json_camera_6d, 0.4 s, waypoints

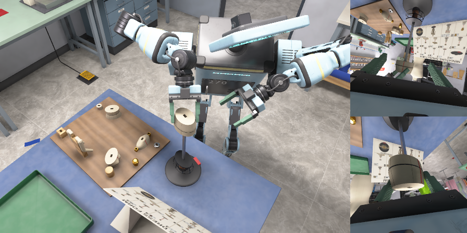R 35 10 932, 2 98 17, 100 -2 2, 77. L 211 -14 1005, -83 53 17, 34 72 -60, 110. Base. Camera 1092, 0 -65 -76
{"right": {"position": [0.035, 0.010, 0.932], "rotation": [-0.021, -0.172, 0.985, 1.000, -0.025, 0.017], "gripper": 0.077}, "left": {"position": [0.211, -0.014, 1.005], "rotation": [0.442, 0.442, 0.781, 0.344, 0.720, -0.603], "gripper": 0.110}, "base": [0.000, 0.000, 0.000]}

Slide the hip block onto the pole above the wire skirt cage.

{"right": {"position": [0.036, 0.105, 1.046], "rotation": [-0.023, -0.165, 0.986, 1.000, -0.022, 0.020], "gripper": 0.067}, "left": {"position": [0.211, -0.013, 1.005], "rotation": [0.442, 0.442, 0.780, 0.342, 0.721, -0.603], "gripper": 0.110}, "base": [0.000, 0.000, 0.000]}
